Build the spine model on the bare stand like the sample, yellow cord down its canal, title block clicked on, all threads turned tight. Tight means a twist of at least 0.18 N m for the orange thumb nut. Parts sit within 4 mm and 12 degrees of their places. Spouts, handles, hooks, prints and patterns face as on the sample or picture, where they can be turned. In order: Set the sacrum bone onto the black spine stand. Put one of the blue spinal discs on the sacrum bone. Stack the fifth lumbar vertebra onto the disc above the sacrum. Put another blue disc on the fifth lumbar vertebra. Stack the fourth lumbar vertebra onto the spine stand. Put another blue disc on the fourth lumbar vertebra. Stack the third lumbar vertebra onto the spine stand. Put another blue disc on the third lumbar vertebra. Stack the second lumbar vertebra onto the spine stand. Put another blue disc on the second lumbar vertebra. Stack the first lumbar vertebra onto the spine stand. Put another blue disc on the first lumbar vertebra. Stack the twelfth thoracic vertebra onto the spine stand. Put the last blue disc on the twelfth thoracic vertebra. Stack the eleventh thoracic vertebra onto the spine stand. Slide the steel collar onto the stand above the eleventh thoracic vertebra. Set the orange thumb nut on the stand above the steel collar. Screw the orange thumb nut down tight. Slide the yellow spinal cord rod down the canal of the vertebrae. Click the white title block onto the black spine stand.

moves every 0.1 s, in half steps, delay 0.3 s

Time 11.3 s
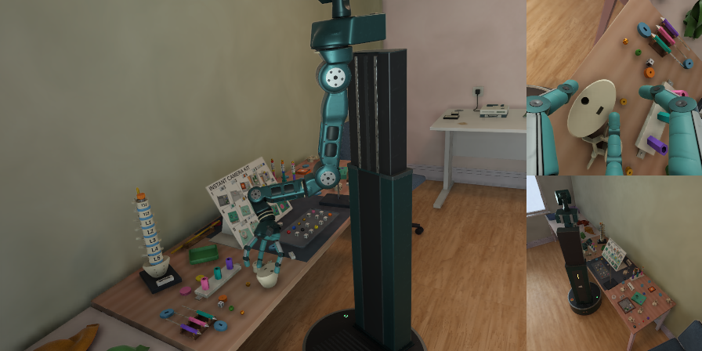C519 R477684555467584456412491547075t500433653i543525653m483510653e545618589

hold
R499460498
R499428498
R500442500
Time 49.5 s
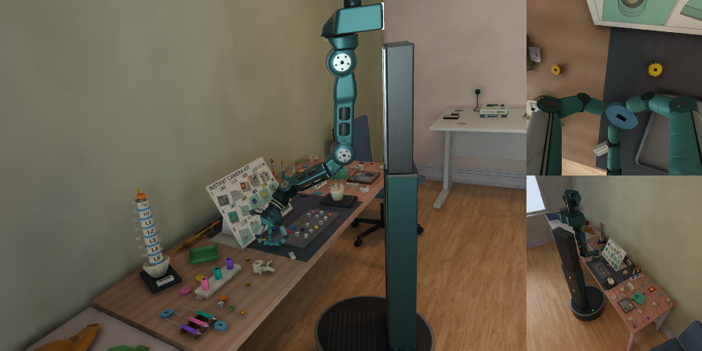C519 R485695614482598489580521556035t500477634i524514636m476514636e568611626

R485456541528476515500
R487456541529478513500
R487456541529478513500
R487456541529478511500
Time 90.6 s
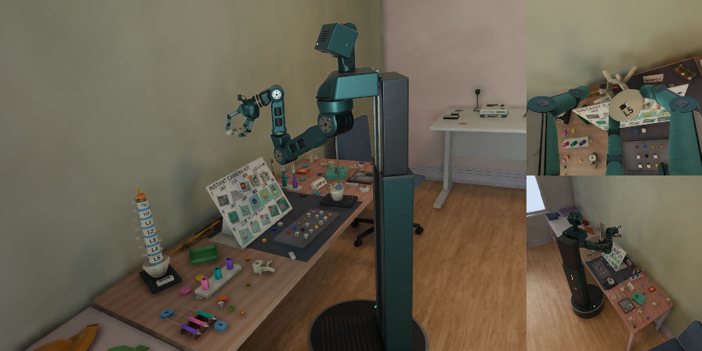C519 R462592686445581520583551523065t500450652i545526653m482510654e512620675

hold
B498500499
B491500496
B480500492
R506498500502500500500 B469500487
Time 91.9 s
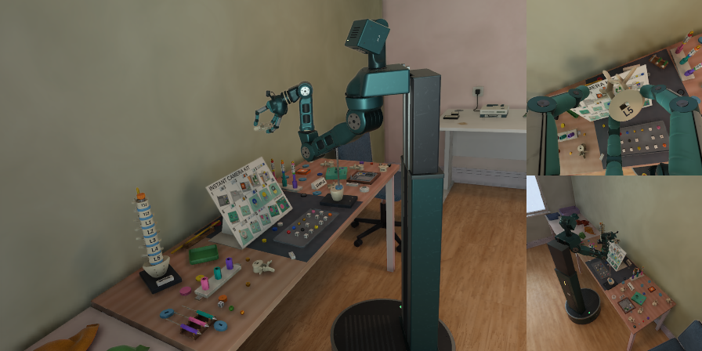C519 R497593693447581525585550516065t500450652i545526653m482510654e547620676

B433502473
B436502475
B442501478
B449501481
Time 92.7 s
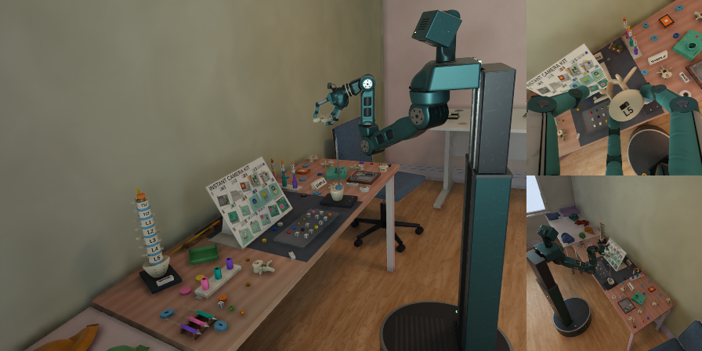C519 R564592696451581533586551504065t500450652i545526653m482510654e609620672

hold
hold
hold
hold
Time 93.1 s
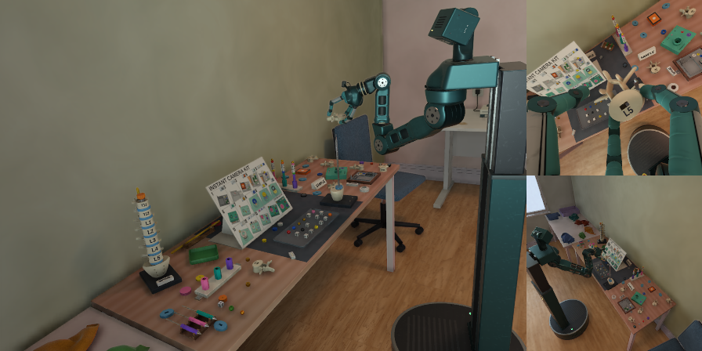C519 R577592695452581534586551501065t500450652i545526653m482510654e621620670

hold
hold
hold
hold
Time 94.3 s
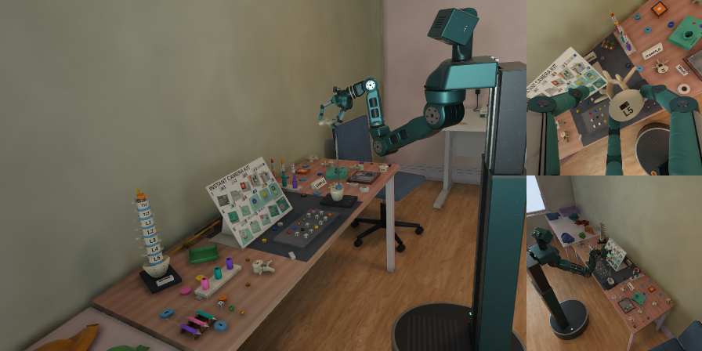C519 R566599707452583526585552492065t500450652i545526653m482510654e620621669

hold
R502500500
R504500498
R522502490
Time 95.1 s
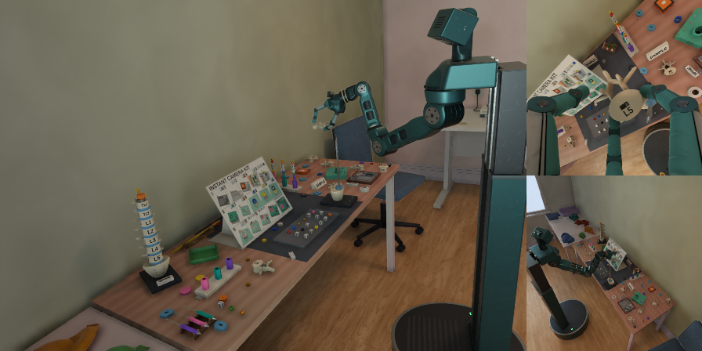C519 R562603714450584523584553488065t500450652i545526653m482510654e620622669

R516514492
R508512496
R502508498
R500508500
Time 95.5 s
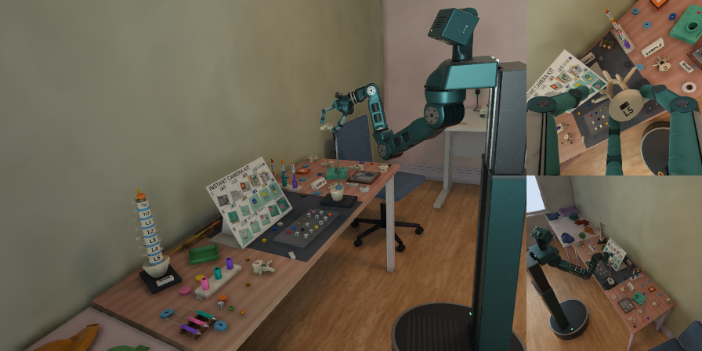C519 R570605710449583524583554488065t500450652i545526653m482510654e625626668

R500508500
R500510500
R500508500
R500506500
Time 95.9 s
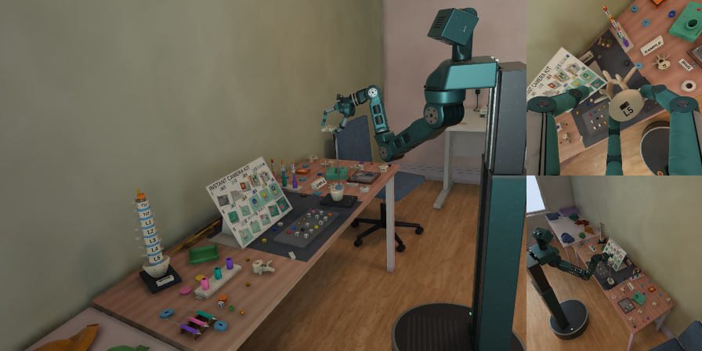C519 R570607710450583524583554488065t500450652i545526653m482510654e626628667

R500504498
hold
R500502500
hold
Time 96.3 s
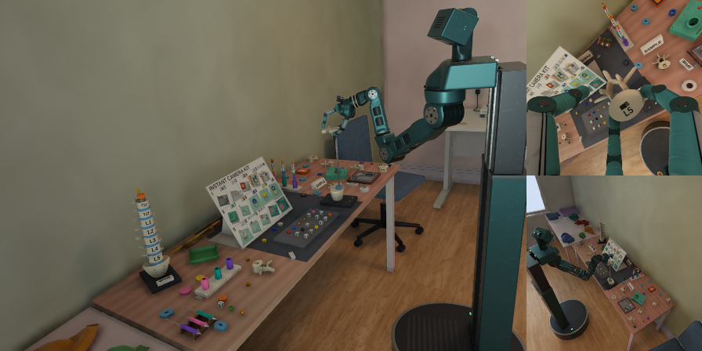C519 R570609710450583524583554488065t500450652i545526653m482510654e626629666

R500500500
hold
hold
hold
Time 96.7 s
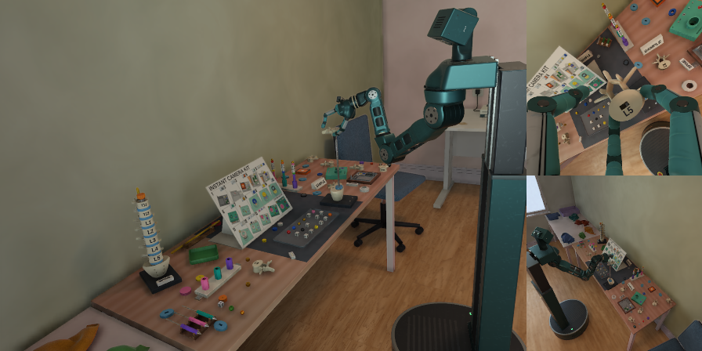C519 R570610710450583524583554488065t500450652i545526653m482510654e626630666

R502498500
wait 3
R498510498
R498520498
R498522500
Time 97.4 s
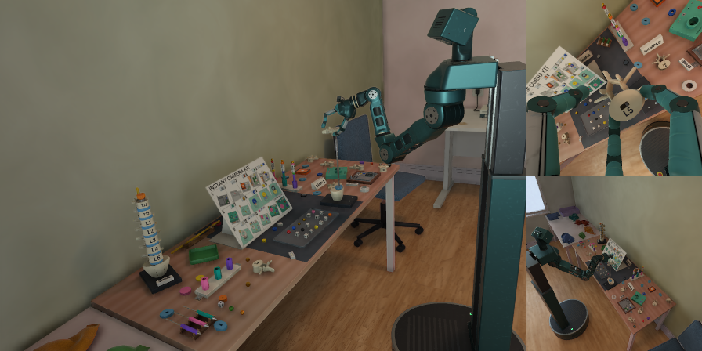C519 R571609710450583524583554488065t500450652i545526653m482510654e626630666

R498516500
R500512500
R502506498
R500502500
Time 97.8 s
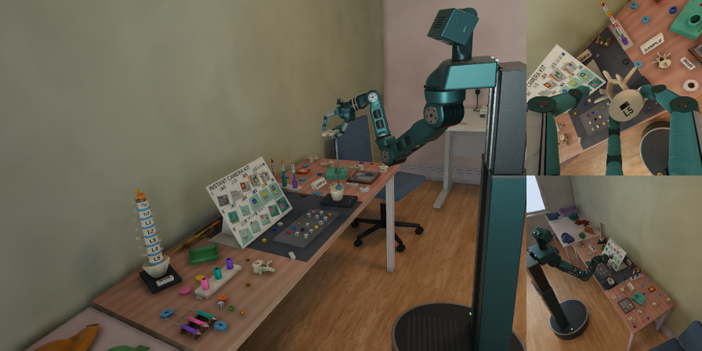C519 R570613710450583524583554488065t500450652i545526653m482510654e627632664

R498502500
R500504500
hold
R500502500
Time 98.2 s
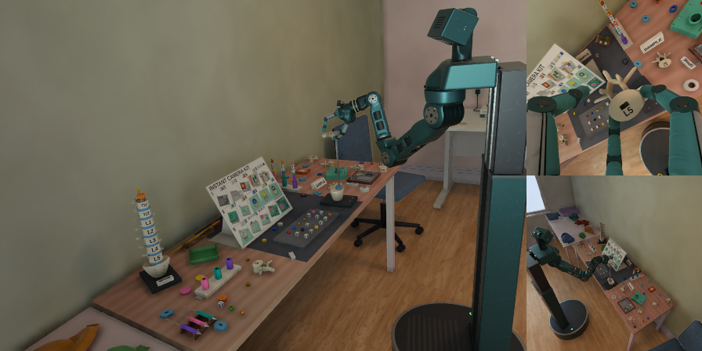C519 R570614710450583524583554488065t500450652i545526653m482510654e627633663

R498502500
R500504500
R502504498
R502506498
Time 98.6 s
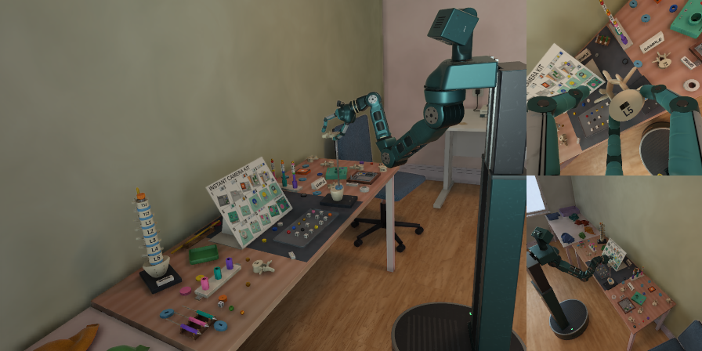C519 R570615710450583524583554488065t500450652i545526653m482510654e627633663

R500508500
R498506502
hold
hold
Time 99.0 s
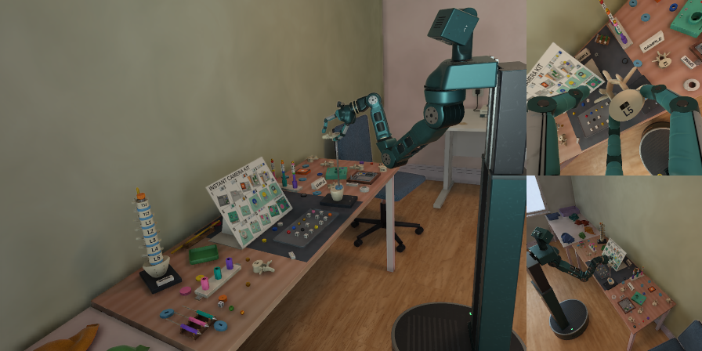C519 R571616710450583524583554488065t500450652i545526653m482510654e627634663

hold
R500516500
R500534500502500500500
R500554500
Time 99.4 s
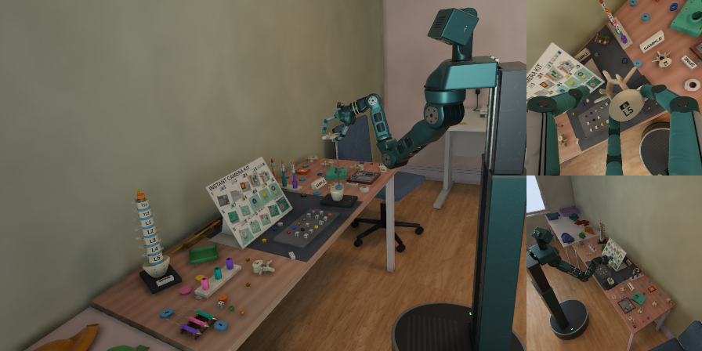C519 R570616710450583524583554488065t500450652i545526653m482510654e628635662

R500564498
R500576498
R500582500
R500584500
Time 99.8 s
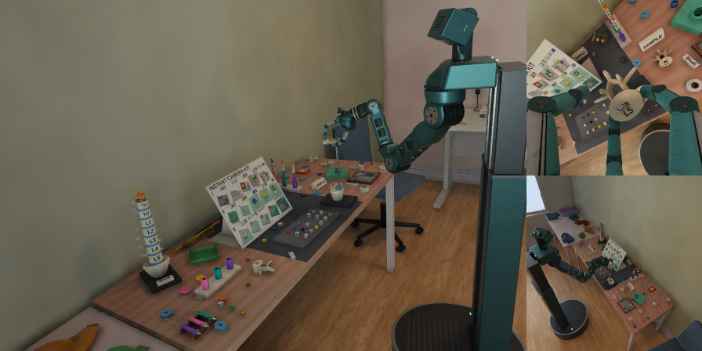C519 R571624710450583525583554488065t500450652i545526653m482510654e629639659

R500582500
R500584500
R500582500
R500582500
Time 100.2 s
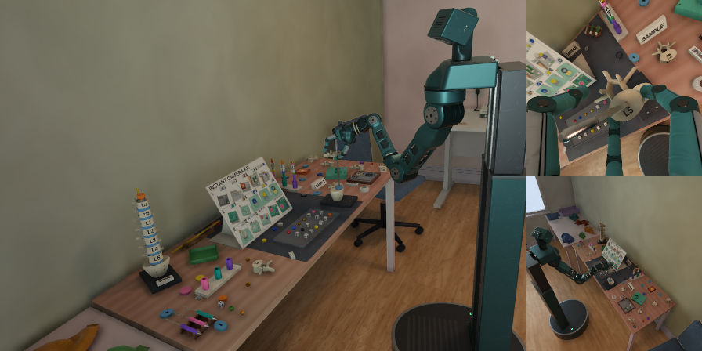C519 R570641710450583525583554488065t500450652i545526653m482510654e633647650

R500582500
R500578500
R500570500
R500556498
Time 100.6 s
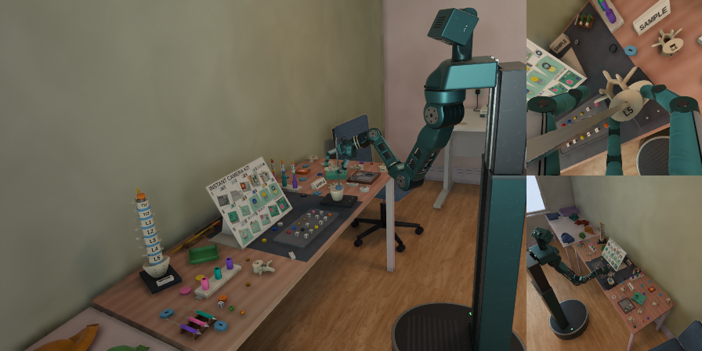C519 R570658710450583525583554488065t500450652i545526653m482510654e636652642

R500542498
R498526500
R500516500
R500508500
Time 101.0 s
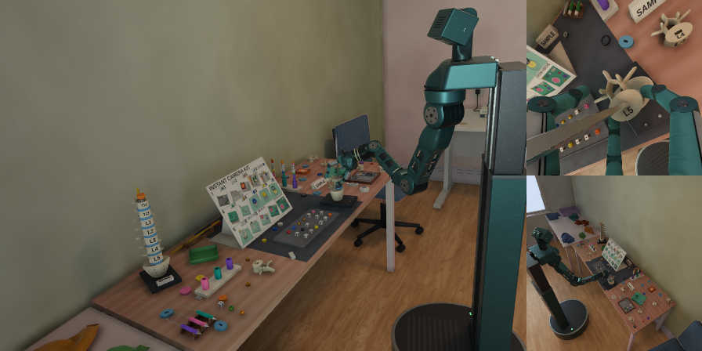C519 R570672710450583525583554488065t500450652i545526653m482510654e639655636

hold
hold
hold
Ri498499500m500500499
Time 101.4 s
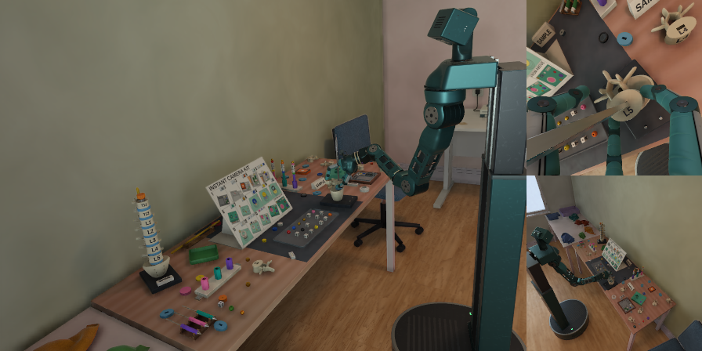C519 R570675710450583525583554488065t500450652i545526653m482510654e639656635

R500498500i500500501m501500500
Rt500499500i501500500m499500500
R500498500t500498500i501500500
Rt500497500i501501499m499501500
Rt500496500i502501500m496502501
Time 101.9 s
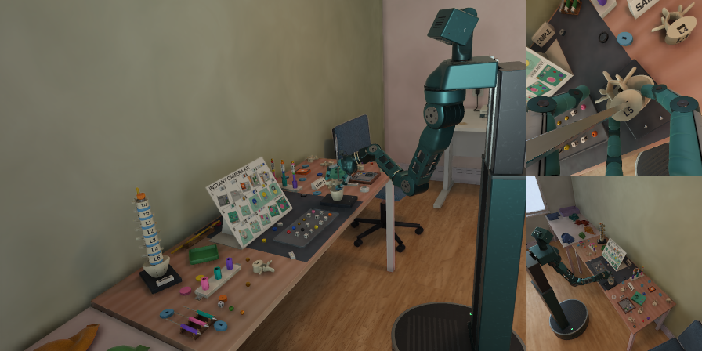C519 R570675710450583525583554488068t500450652i547527653m480511654e639656635

Rt500492500i506504499m478513501
Rt500494500i505503500m475514500
Ri502501500m478513498
Rm487508498
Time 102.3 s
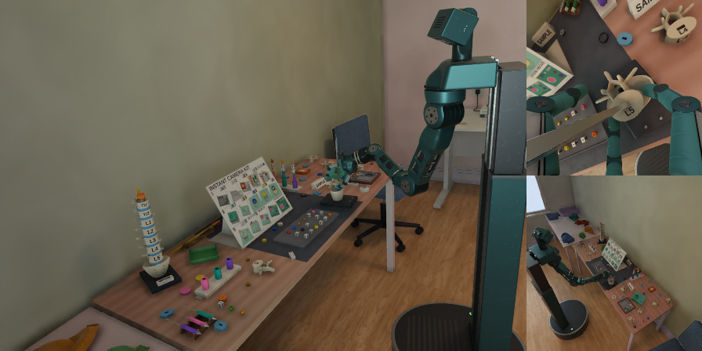C519 R570675710450583525583554488074t500446652i548528653m478513655e639656635

Rm493504498
Rm496502499
hold
hold
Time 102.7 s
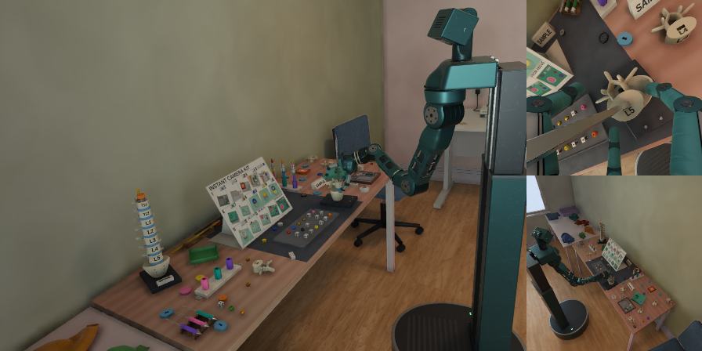C519 R570675710450583525583554488099t500441652i552530653m453527654e639656635

R500498500m499501500
hold
R500494500
R500492500
R500486500
R500480500
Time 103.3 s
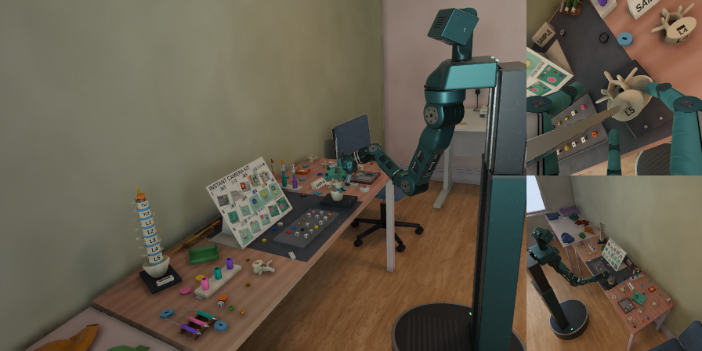C519 R570675710450583525583554488101t500441652i552530653m450529653e639656635

R500472500
R500466500
R500470500
R500484500
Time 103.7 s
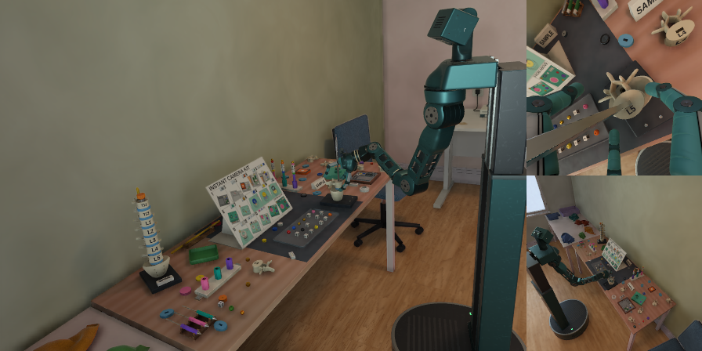C519 R570672710450583525583554488101t500441652i552530653m450529653e639656636

hold
hold
R520482484502502498500t500503500i498499500m501499500
R540464468508504494500t500508500i494496500m506496500
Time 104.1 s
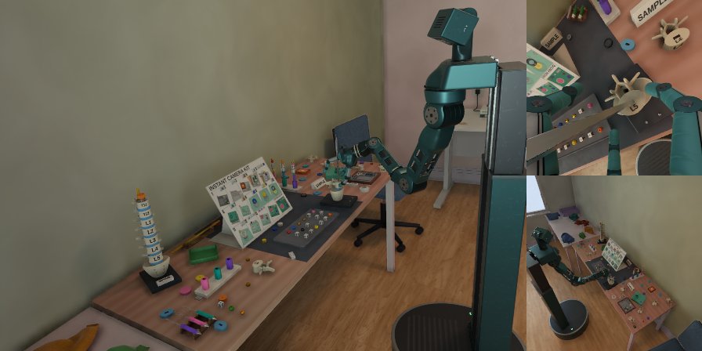C519 R570667710450583525583554488101t500441652i552530653m450529653e638655638

R548464454514500490500t500512500i490494500m509495500
R537476450520494486500i490494500m510494500
R512490456526486484500t500510496i490494497m510494496
R484500468528480486500t500511490i490494491m510494490
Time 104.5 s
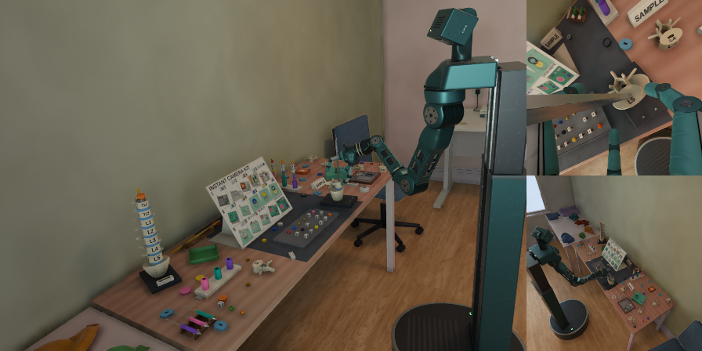C519 R574663707451583527584553488097t500444652i550529653m451528653e639656635

R472504476528478486500t500511488i490494487m510494486
R470504476528478486500t500510490i494497493m505497494
R472502474528478488500t500508498i492495498m508496498
R472500472528478490500t500497503i499500497m501499497
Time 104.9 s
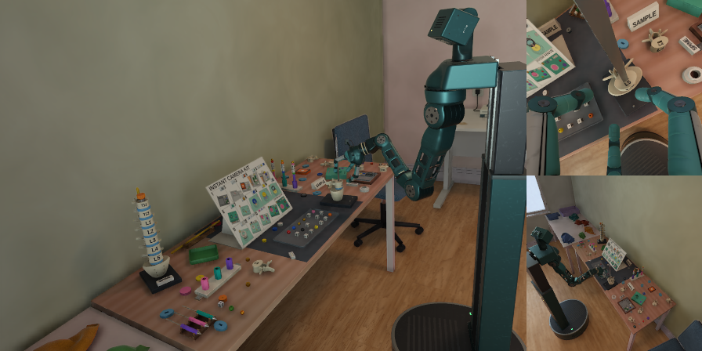C519 R578660698457582538589545504066t500459648i536521649m465520649e641659628

R472500474528478490500t500497500i498499495m502499495
R470500472528478488500t500499497i500500495
R470498470528478490500t500502495
R472496470528478490500t500506498i494497497m506497497
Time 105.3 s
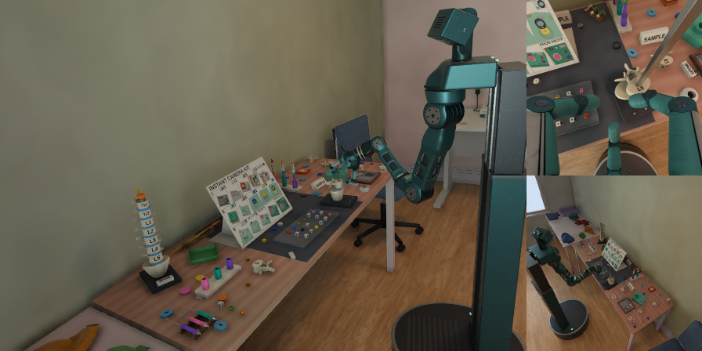C519 R572660693458577548590533526047t500468641i527516642m473516641e640660624

R472496468528478492500t500512495i486492491m514492491
R472494468528476492500t500500499i501501500m499501500
R474494466528476492500
R474492464528476492500
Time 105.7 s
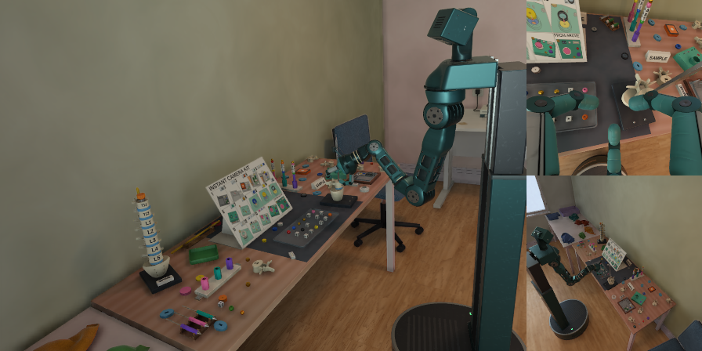C519 R565660688455570556587519546045t500468638i526515636m474515636e639661620

R474492462528476494500
R474492460528476494500
R474492460528476494500
R474490458528476494500
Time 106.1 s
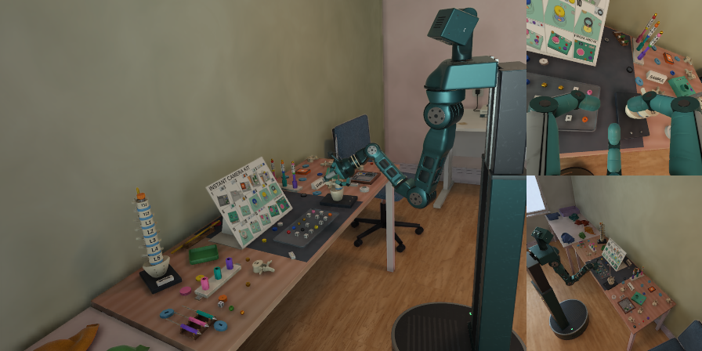C519 R560658681449561561578502562044t500469636i526515636m474515636e640661617

R476490456528476496500
R476490456528476496500
R478490454528474496500
R480490456526476496500
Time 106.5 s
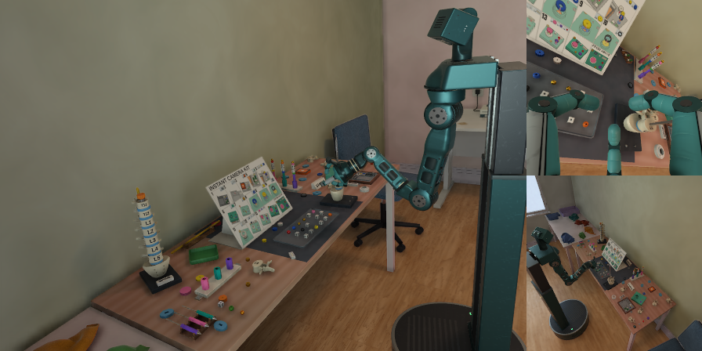C519 R554656672441550563566485573046t500468636i527516636m473516636e641662613

R488494470516484498500
hold
hold
hold
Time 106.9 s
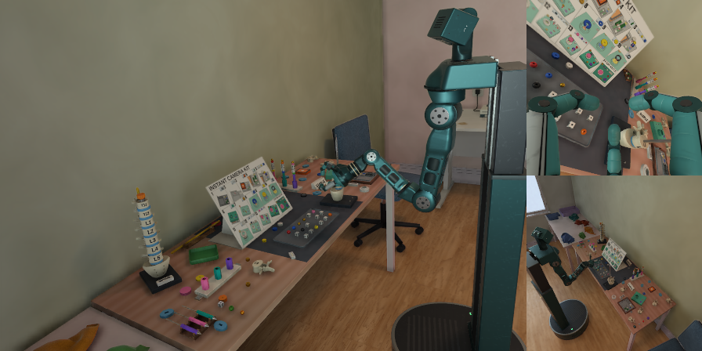C519 R549654663432540561552468579046t500468636i527516636m473516636e642662610

hold
hold
R500500502
hold
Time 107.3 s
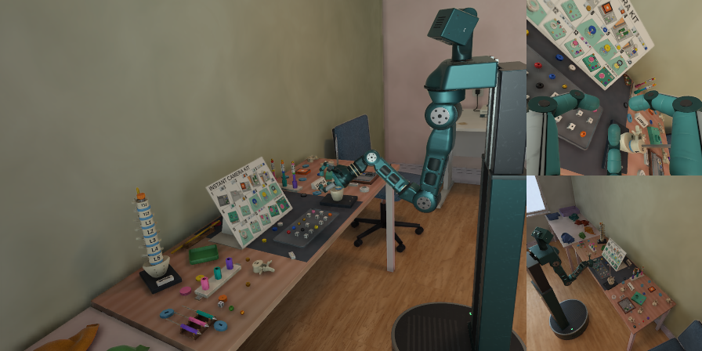C519 R548653662430538560550466580046t500468636i527516636m473516636e642663610

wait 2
R492496478512490500500
R484492458522480498500
R481490446528474498500
R483490446528474498500
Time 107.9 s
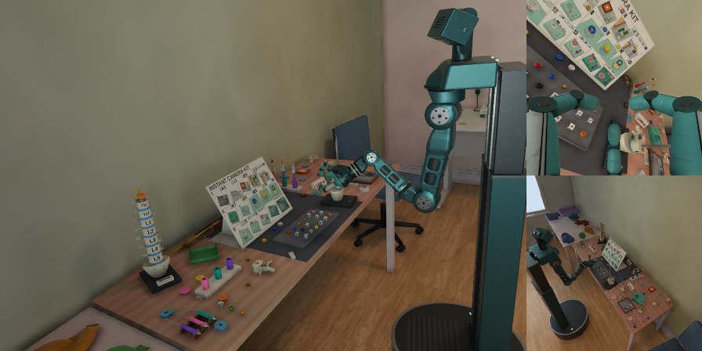C519 R548653662430538560550465580046t500468636i527516636m473516636e642662610

R485490444528474498500
R485490444528474498500
R487492442528474500500
R489492442528474500500
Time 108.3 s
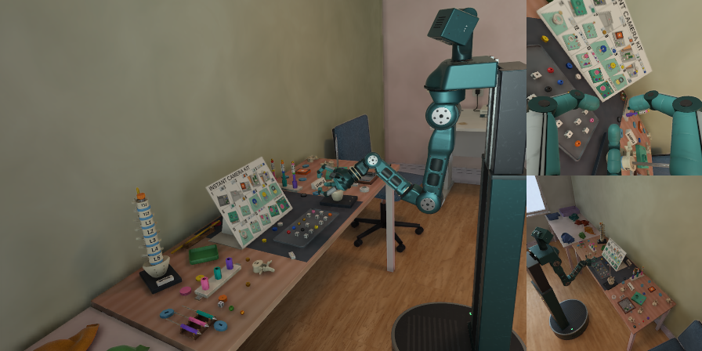C519 R544651651420528553535449579046t500468636i527516636m473516636e644663608

R491492440526474500500
R493492440526474500500
R495492440526474502500
R497492440526472502500
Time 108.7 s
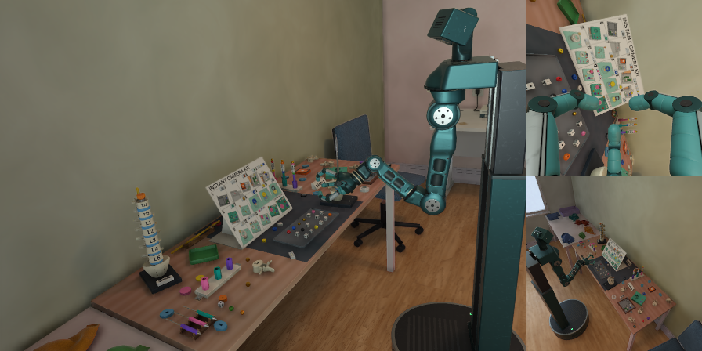C519 R541649638411519542520433572046t500468636i527516636m473516636e647663606

R499494440526472502500
R501496438526472502500
R503496436526472502500
R505496436526474504500
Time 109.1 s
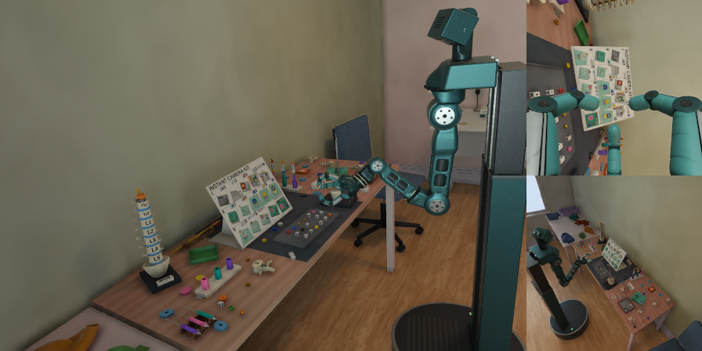C519 R540647625404511527508421560046t500468636i527516636m473516636e649663604

R509496438526474504500
R511498438526472504500
R513498438526472504500
R513500438526472504500
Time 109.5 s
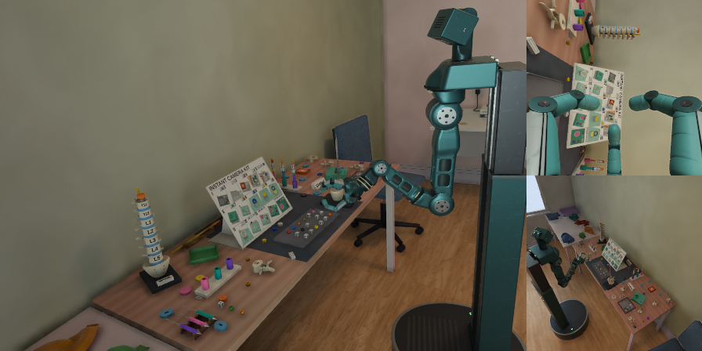C519 R541646611401506510500411545046t500468636i527516636m473516636e652663603

R517500440526472504500
R519502440524472504500
R521502440524472504500
R521502444524474506500
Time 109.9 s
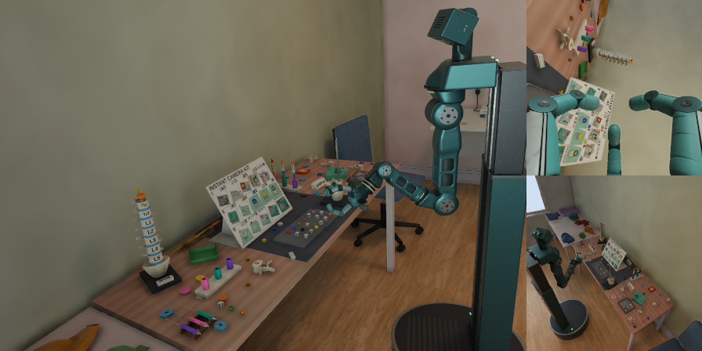C519 R544646598400503491495404527046t500468636i527516636m473516636e655663603

R514502466516482504500
R506502488
hold
hold
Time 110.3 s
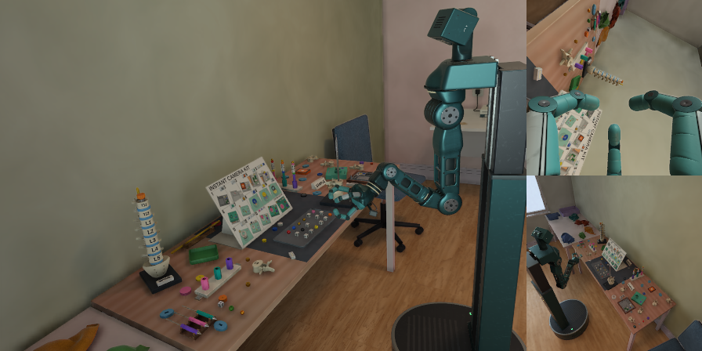C519 R548646586404503473495401509046t500468636i527516636m473516636e658663603

B500500498
B500500493
B500500485
B500500477
B500500468
